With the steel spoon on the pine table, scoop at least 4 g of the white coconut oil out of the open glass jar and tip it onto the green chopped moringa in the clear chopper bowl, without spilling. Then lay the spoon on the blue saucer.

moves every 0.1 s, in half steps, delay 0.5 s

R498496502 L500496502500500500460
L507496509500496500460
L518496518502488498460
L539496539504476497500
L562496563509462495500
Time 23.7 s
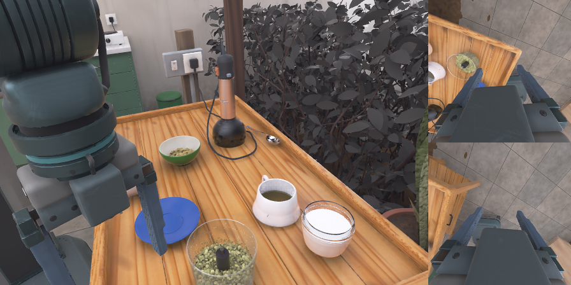C529 R410563238500600500426500432080e392500257 L473563295500600499426500433080e455500314

L578494583511452495460
R500496502 L584494594511446493460
L586494600511444491500
L583492604511444491500
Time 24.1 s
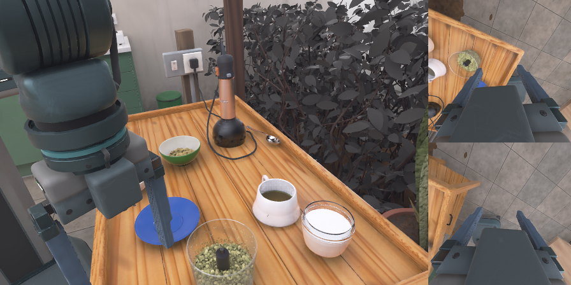C529 R410563238500600500426500432080e392500257 L477563299501600501433502426072e458500316

L577492607511442489500
L572490610511442489500
L568490614511444489500
L565488616513444490500
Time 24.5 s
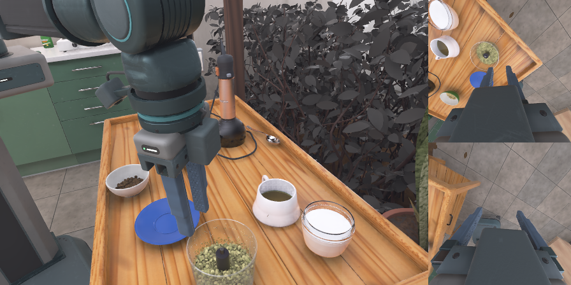C529 R410563238500600500426500432080e392500257 L496563319503599510466511406017e473500328

L559488617514444488500
L557488618512444487500
L551486622512444485500
L546486623514444486500
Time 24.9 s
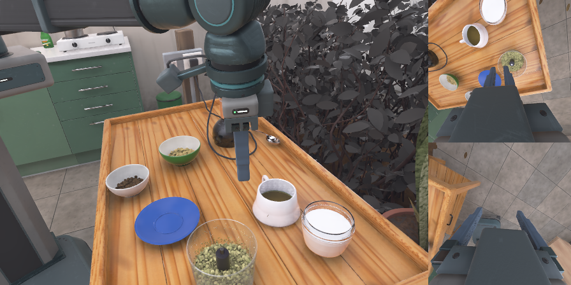C529 R410563239500600500426500432080e392500257 L512562342504598520510519402017e488500343

R498496500 L540484622514446486500
L538484624514446486500
L534484626514444486500
L530484627516446484500
